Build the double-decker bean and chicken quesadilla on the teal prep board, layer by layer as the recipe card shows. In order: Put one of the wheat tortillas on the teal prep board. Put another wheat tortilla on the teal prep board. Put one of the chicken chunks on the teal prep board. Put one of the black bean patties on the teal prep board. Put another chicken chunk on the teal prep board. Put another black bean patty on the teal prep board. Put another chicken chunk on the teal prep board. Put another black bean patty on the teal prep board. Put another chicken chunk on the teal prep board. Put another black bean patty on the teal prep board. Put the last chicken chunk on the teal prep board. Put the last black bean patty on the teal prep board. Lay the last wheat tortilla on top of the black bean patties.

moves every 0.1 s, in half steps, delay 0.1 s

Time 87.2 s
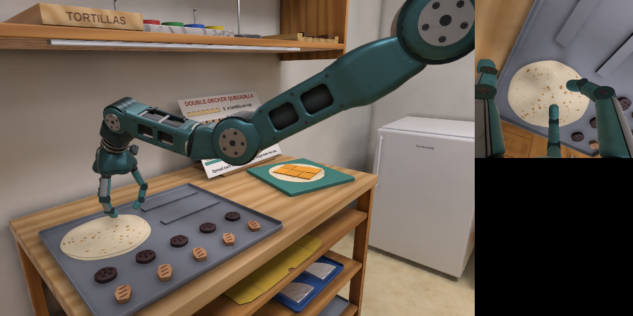C517 R429583429500600500575500434096t500397644i528516652m472516652e503533394

R499530506t500501500
R499530506
R501526504
R501520502t500499499
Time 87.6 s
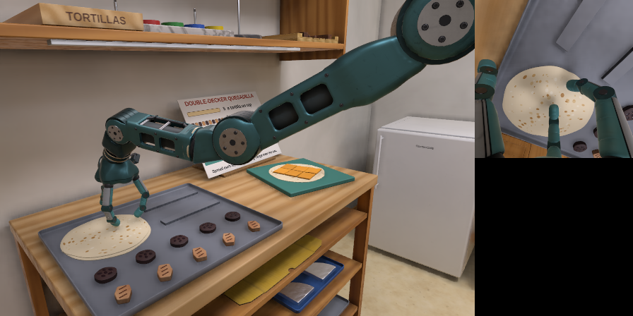C517 R428589430500600500575500434095t500398644i528516652m472516652e503533395

R500512500
R500504500t500499500
hold
R500502500
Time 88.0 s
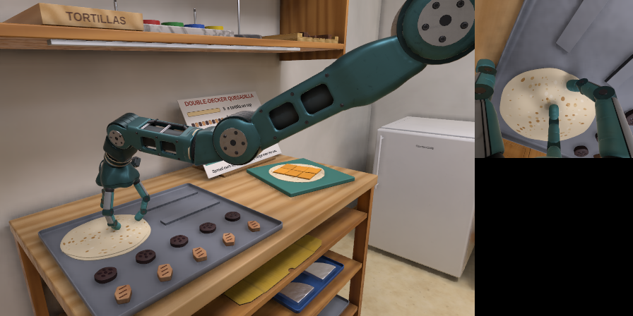C517 R429591430500600500575500434096t500397643i528516652m472516652e503533395

Rt500501500
Rt500501500
Ri491495500m509495500
Ri493496502m507496502
Ri493496502m507496502
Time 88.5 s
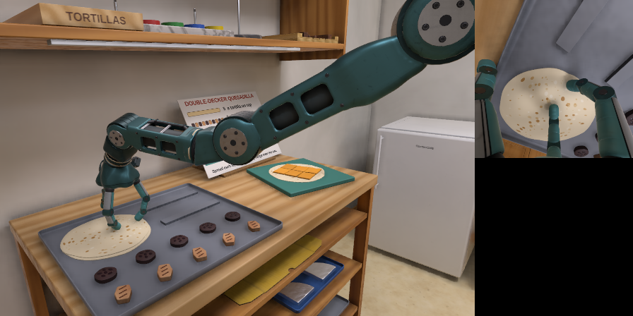C517 R429591430500600500575500434093t500398644i527516653m473516653e503533395

Ri493496501m507496501
Ri491495500m509495500
R501506502500500500500i490494499m510494499
Ri490494498m511494498
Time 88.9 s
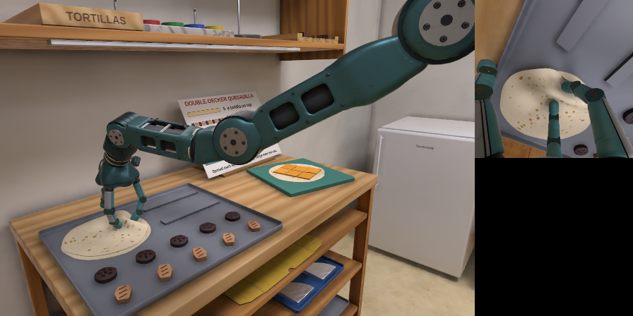C517 R428591430500600500575500434082t500398644i519511655m479512655e503533395

Rt500499500m510494498
Rm507496498
hold
Rt500501500
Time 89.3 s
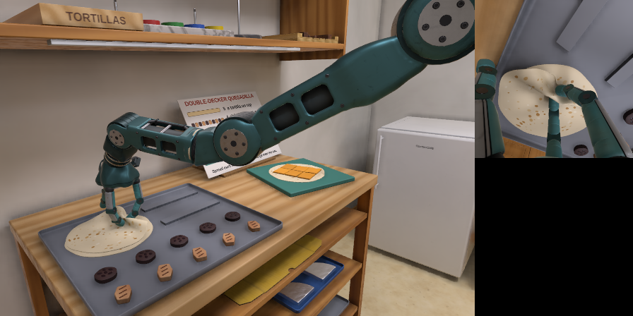C517 R428591430500600500575500434069t500397644i510506653m489507654e504534395

hold
hold
Ri491495494m510494494
hold
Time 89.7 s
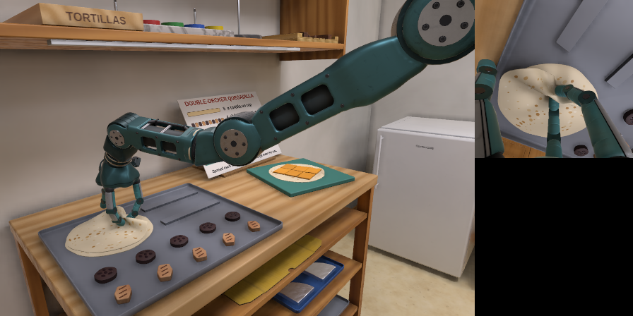C517 R428591430500600500575500434067t500398644i509505653m489506653e504534395

hold
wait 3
R498502501
hold
hold
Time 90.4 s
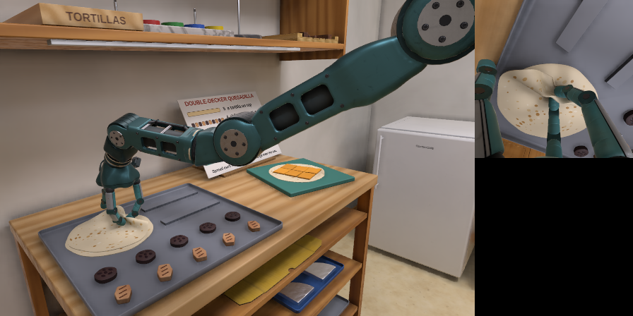C517 R429591430500600500575500434065t500398644i508505652m491505652e504534395

R496484495503500497500
R492464491508500494500
R484442484511500491500
R482430478512500490500
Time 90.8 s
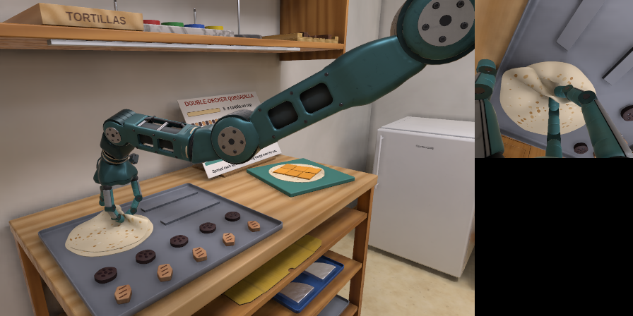C517 R428588429502600503575500434065t500398644i508505652m491505652e502532394

R478426474514500489500
R480430470511500488500
R488432463508500491500
R500436459506500495500
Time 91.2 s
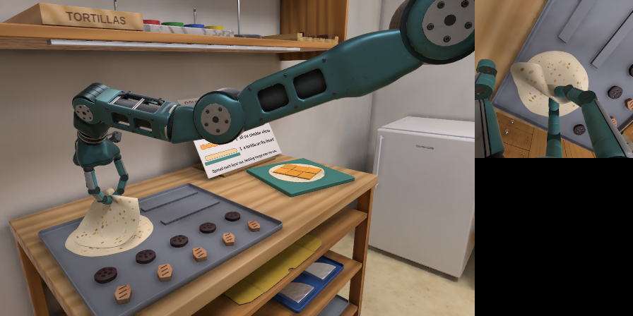C517 R424572424510599512575500434065t500398644i508505652m491505652e495520389

R516440456502500499500
R530444455495500504500
R536448465489500509500
R533450478482500512500
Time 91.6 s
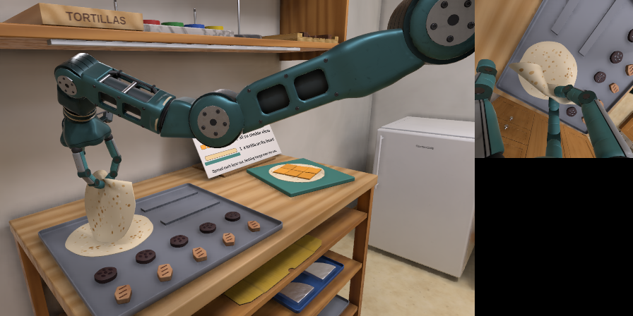C517 R426559414510599513575501434065t500398644i508505652m491505652e495523384

R526458491482500512500
R518470500485500510500
R510484502491500505500
hold
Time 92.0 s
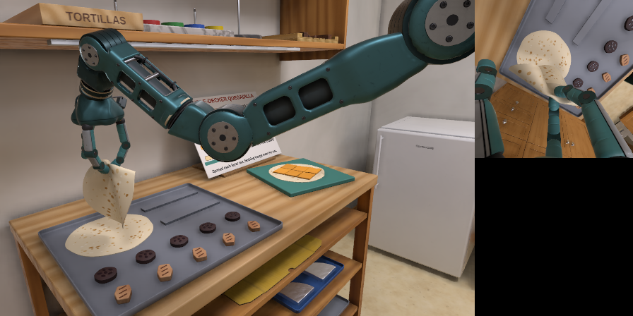C517 R432550411501600502575501434065t500398644i508505652m491505652e498529386

hold
hold
hold
hold
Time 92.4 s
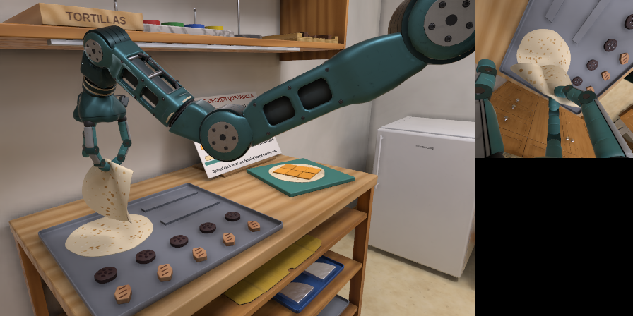C517 R432549411500600500575500434065t500398644i508505652m491505652e498529386

hold
hold
hold
hold
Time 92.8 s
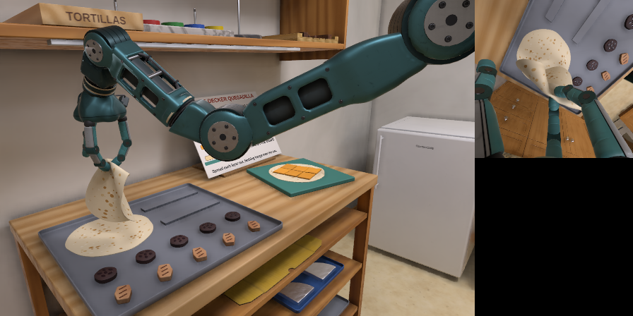C517 R432549411500600500575500434065t500398644i508505652m491505652e498529386

hold
R515500519498504501500
R533500537498508504500
R551502559498512504500
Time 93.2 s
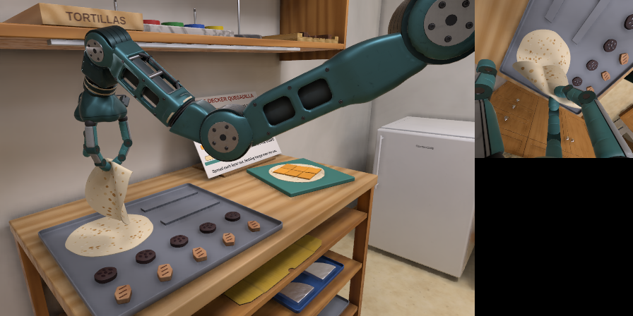C517 R433549412500600500574500433065t500398644i508505652m491505652e499529387

R565502576497514503500
R570502582497516503500
R572502581497516503500
R572504581497516503500
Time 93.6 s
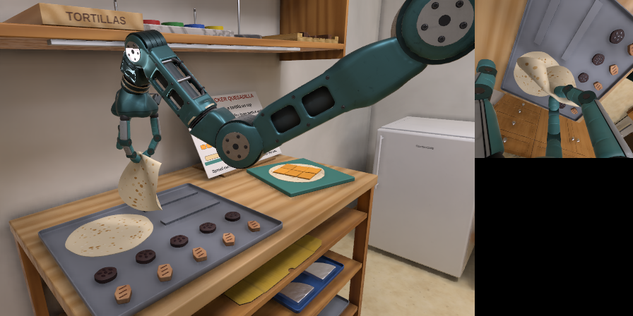C517 R446549427496600498567501426065t500398644i508505652m491505652e506536396

R572504581498516504500
R573502582498516504500
R573502582497516503500
R570502582497516503500
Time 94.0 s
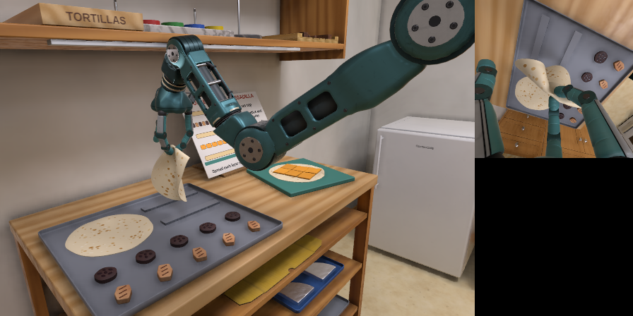C517 R462550445493600497557502418065t500398644i508505652m491505652e515540407

R570502582497516503500
R572502581498516504500
R572502581498516504500
R572502581498516504500
